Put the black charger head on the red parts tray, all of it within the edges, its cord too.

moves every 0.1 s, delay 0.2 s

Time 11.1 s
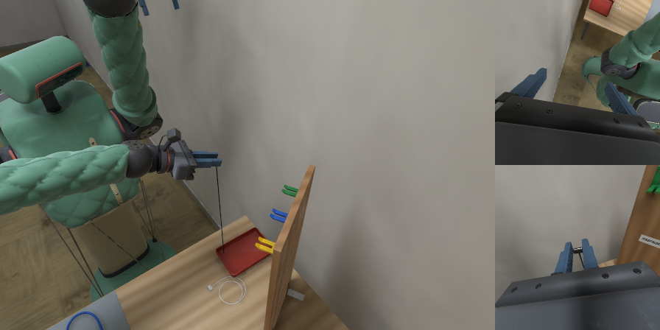C541 R485627399584534541544500410018e350570295 L427570532522595476427500432110e430529424

R499499501
hold
hold
hold
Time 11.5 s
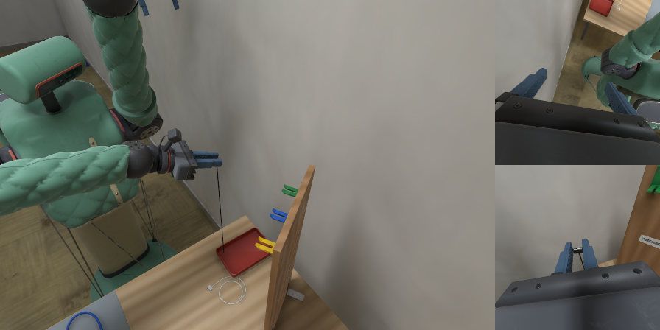C541 R485627399584534541544500410018e351571295 L427570533522595476427500432110e430529424

R506502509
R514506518
R522512524
R525516528e546528502
R522517523e542537497
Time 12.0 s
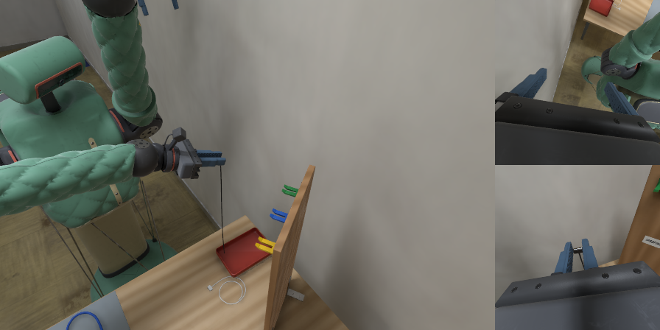C541 R489629404584534541544500410018e361574297 L426570532522595476427500432110e430529424

R516519517e534535496
R509520510e525530496
R504521506e519529494
R500522502e514536488
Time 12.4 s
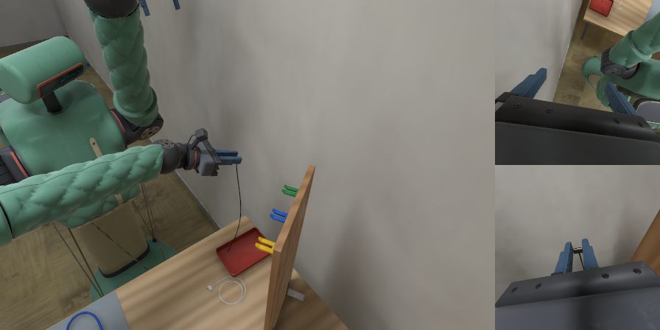C541 R499638413584535541544500410018e376587297 L427570533522595476427500432110e429529424

R497524499e510543484
R495526494e504547481
R494524490e499549480
R492522486e493548479
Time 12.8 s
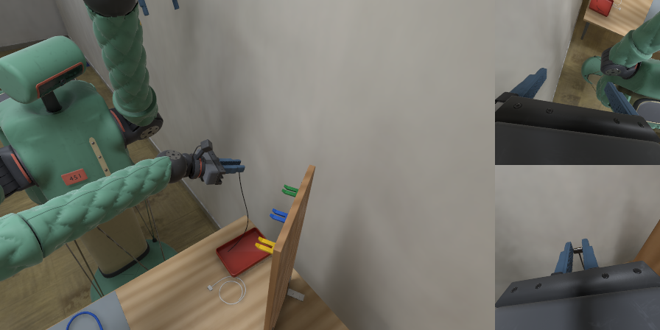C541 R499649414584535541544500410018e381604291 L427570533522595476427500432110e429529424

R490523484e489549479
R488523481e483541480 L497499501
R488522480e481540482
R489522480e480545482
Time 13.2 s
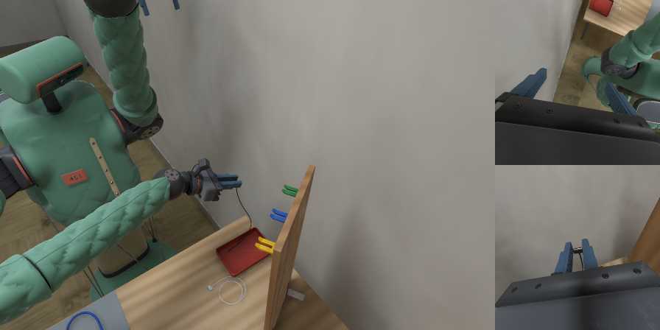C541 R496660407584535541544500410018e377623283 L427570533522595476427500432110e429529424

R490524484e483548486
R490526490e487549491
R491529495e488554493 Le503507493
R493528501e493555498
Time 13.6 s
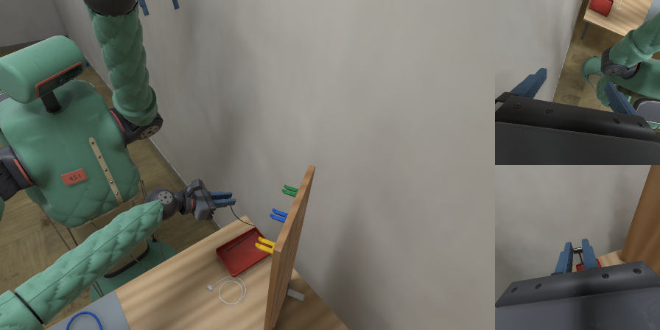C541 R492671399584535541544500410018e370643277 L427570533522595476427500432110e429529424

R494531506e496557502
R497532510500501503500e502548505
R500533512499502506500e511529509
R504532513497503510500e521505511
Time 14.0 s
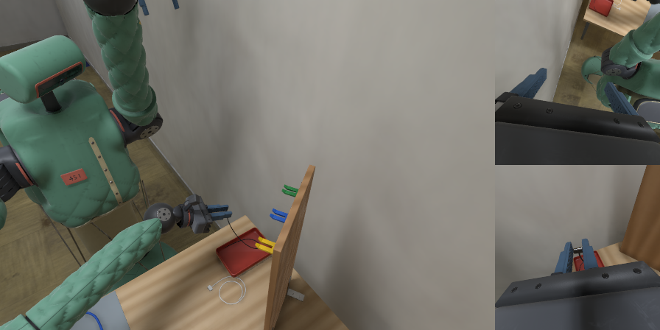C541 R489685400584535541544500410018e369666278 L426570533522595476427500432110e429529424

R508532514496505514500
R511531513496506515500
R512531512496505515500
R513531510496505516500
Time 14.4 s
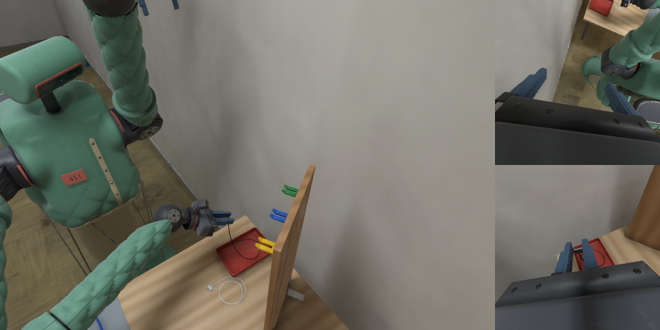C541 R492699405579550535538503408018e381666284 L427570533522595476427500432110e429529424

R514531507496506516500
R514529504497506515500
R513530502497505515500
R512527500496505515500
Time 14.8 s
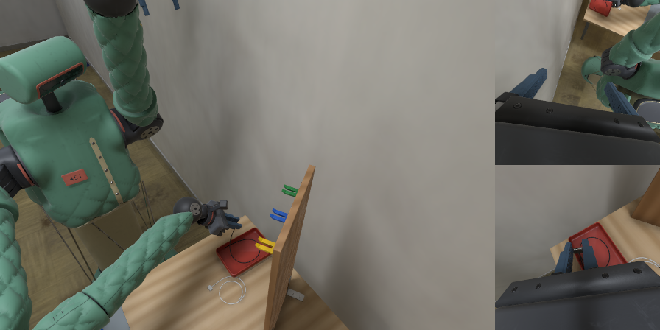C541 R499714409568569525529506405018e395661293 L427570533522595476427500432110e429529424

R511525499496505515500
R510522499496505515500
R508520499496505514500
R507518499496505515500
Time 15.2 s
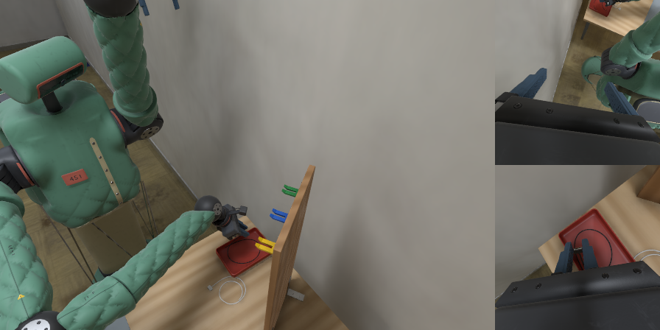C541 R505727409551584516521506402018e406657301 L427570533522595476427500432110e429529424

R506515499497506515500
R505513499497506514500
R504513499496505514500
R503514499496505515500
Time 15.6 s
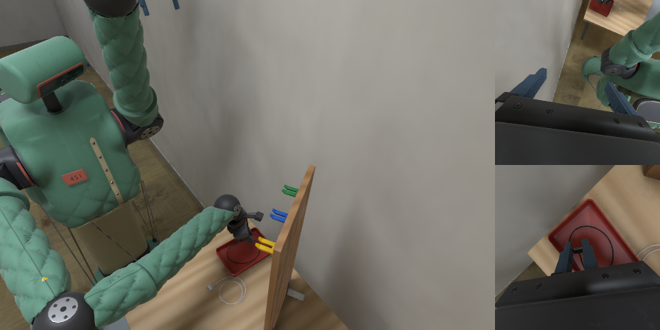C541 R508735409532595508511505401018e414656310 L427570533522595476427500432110e429529424

R502514498497505514500
R501513499498503509500
R501511499499501504500
R500508499
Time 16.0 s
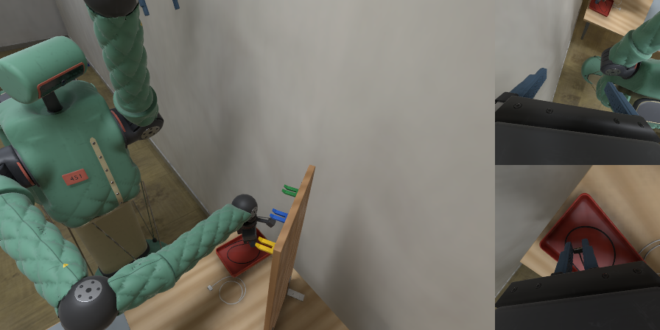C541 R510742408511599501503501400018e421657319 L427570533522595476427500432110e429529424

R500504499
R500501500
hold
hold
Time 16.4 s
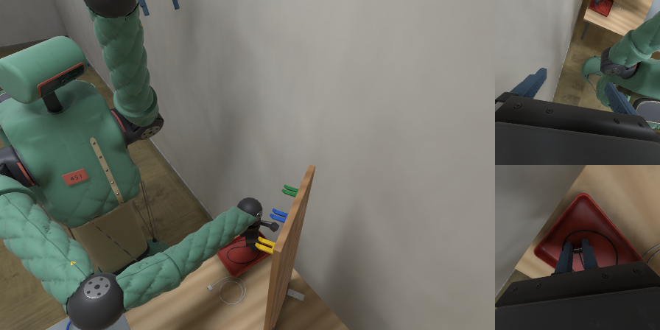C541 R511746408509600501503500400018e422659320 L427570533522595476427500432110e429529424

hold
hold
hold
R498498500
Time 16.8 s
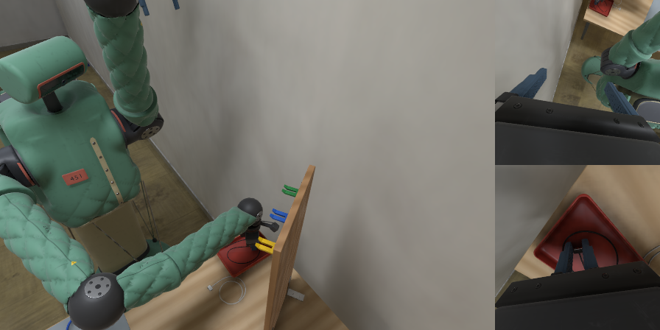C541 R511746408509600501503500400018e422659320 L427570533522595476427500432110e429529424

hold
R498498500
hold
hold
R499498500500500500518
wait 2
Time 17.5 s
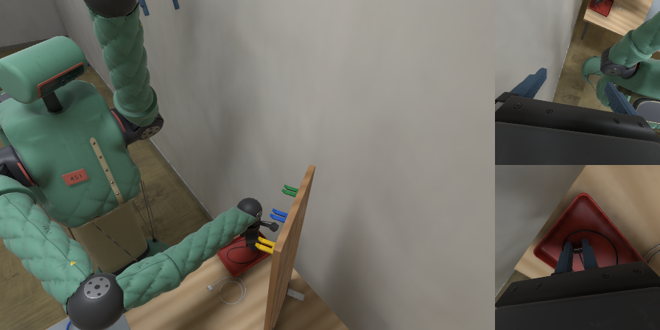C541 R511746408509600501503500400018e421659319 L427570533522595476427500432110e429529424

hold
hold
hold
hold
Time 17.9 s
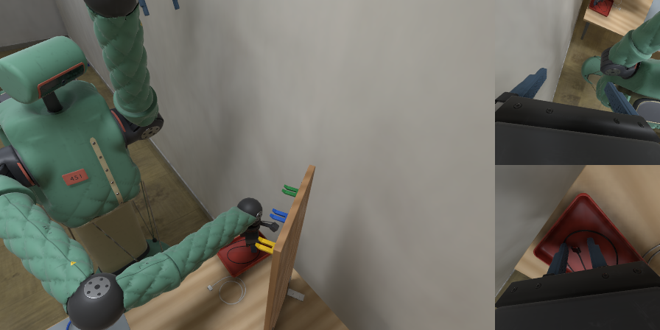C541 R511746408509600501503500400036e421659319 L427570533522595476427500432110e429529424

hold
hold
R498488500
R497476501
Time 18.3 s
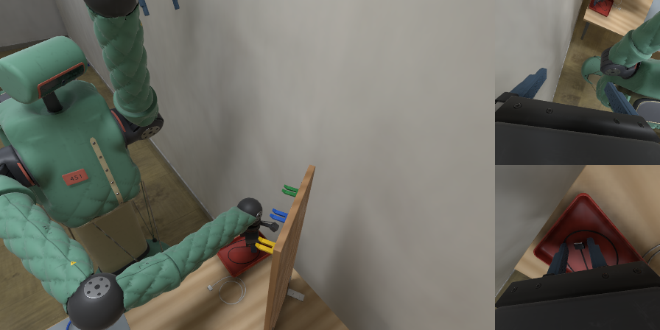C541 R511746408509600501503500400036e421659319 L427570533522595476427500432110e429529424

R496463502500500497500
R494454503500500494500
R490450504500500492500
R488452506500500491500
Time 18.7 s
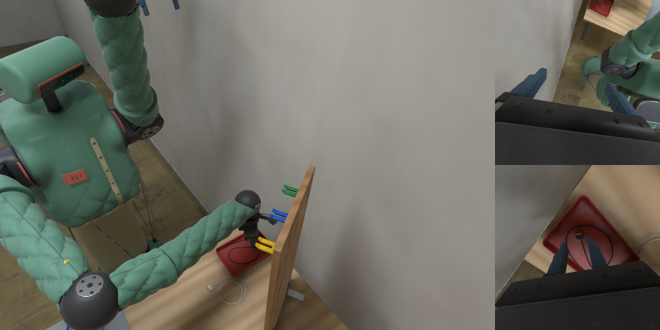C541 R509731409514599501503500400036e420650316 L427570533522595476427500432110e429529424

R489460505500500492500
R491471504500500494500
R495484503500500497500
hold
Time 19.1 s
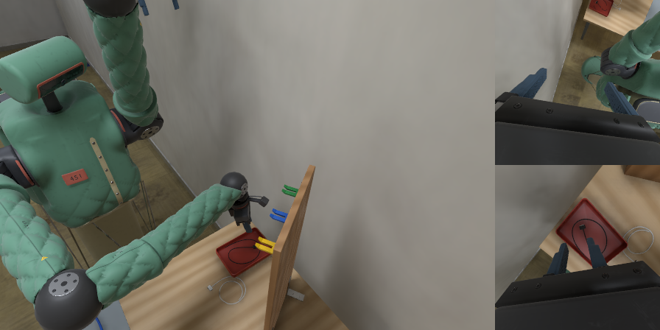C541 R505714411525597501503500400036e416640312 L427570533522595476427500432110e429529424

hold
hold
hold
R498498500
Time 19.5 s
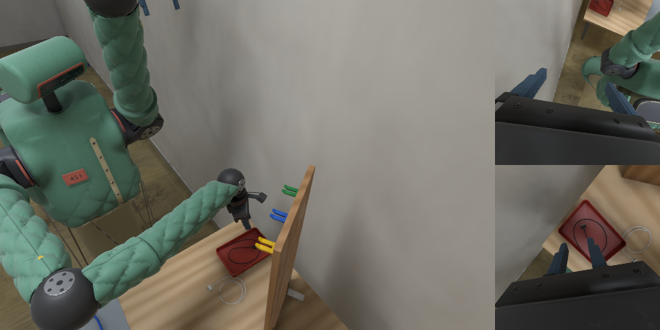C541 R505713411526597501503500400036e416640312 L427570533522595476427500432110e429529424

hold
hold
hold
hold
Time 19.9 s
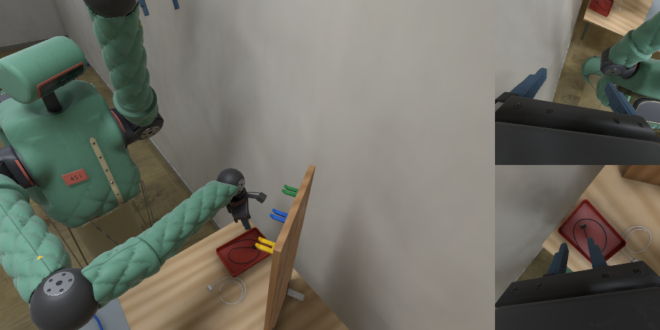C541 R505713411526597501503500400036e416640312 L427570533522595476427500432110e429529424

hold
hold
hold
hold
